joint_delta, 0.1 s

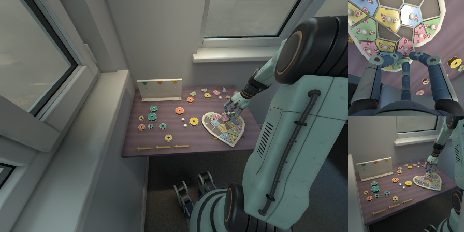R joints 44 21 105 23 48 -48, 356 -297 80, 11 11 -99, 98 -19 8, 18, tips 0 -17 147, 15 8 147, -14 9 147. Torso joints 150. Base. Camera 53 184 632, 57 -21 -79, -35 -94 0

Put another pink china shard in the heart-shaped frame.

R499504502501494499501t500500500i500501500m500500500
